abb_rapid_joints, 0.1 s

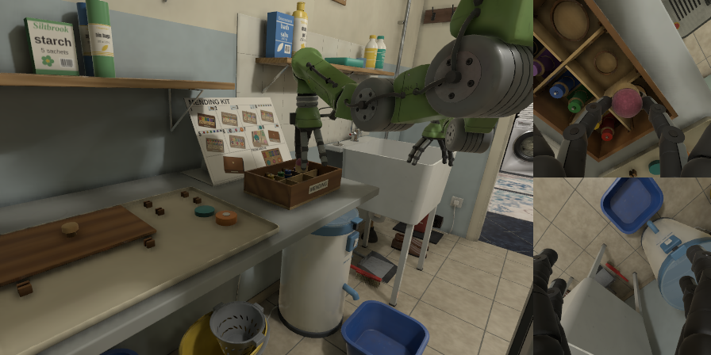R joints 61 22 -4 99 111 158 3, 292 -584 61, 0 0 -100, 68 73 0, 126, tips 18 -74 147, 18 74 147, -18 74 147, -18 -74 147. L joints -25 -1 63 49 125 147 107, 482 -13 121, -6 -6 -100, -77 64 1, 126, tips 18 104 128, 18 -104 128, -18 -19 153, -18 31 155. Torso joints 808. Base. Camera 7 698 331, 63 -71 -31, -74 -67 5
T_ROB_R: MoveAbsJ [61.5,22.3,-4.4,98.7,110.9,158.5,2.6], vmax, fine, tool0;
T_ROB_R: g_MoveTo 126.1;
T_ROB_R: Set_thumb [18.4,-73.8,146.7];
T_ROB_R: Set_index [18.4,73.7,146.7];
T_ROB_R: Set_middle [-18.4,73.7,146.7];
T_ROB_R: Set_ring [-18.4,-73.7,146.7];
T_ROB_L: MoveAbsJ [-25.0,-1.3,63.1,48.9,125.3,147.3,107.2], vmax, fine, tool0;
T_ROB_L: g_MoveTo 126.1;
T_ROB_L: Set_thumb [18.4,103.6,128.2];
T_ROB_L: Set_index [18.4,-103.8,127.7];
T_ROB_L: Set_middle [-18.4,-18.7,153.5];
T_ROB_L: Set_ring [-18.4,30.6,155.3];
Set_torso [808.3];
Set_base [0.0,0.0,0.0];

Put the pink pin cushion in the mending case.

T_ROB_R: MoveAbsJ [61.5,22.2,-4.3,98.8,110.7,158.8,2.3], vmax, fine, tool0;
T_ROB_L: MoveAbsJ [-28.5,5.6,53.6,49.9,129.8,142.0,114.8], vmax, fine, tool0;
T_ROB_L: Set_index [18.4,-103.9,127.6];
T_ROB_L: Set_middle [-18.4,-16.2,152.9];
T_ROB_L: Set_ring [-18.4,28.1,155.0];
Set_base [-0.1,0.0,0.0];
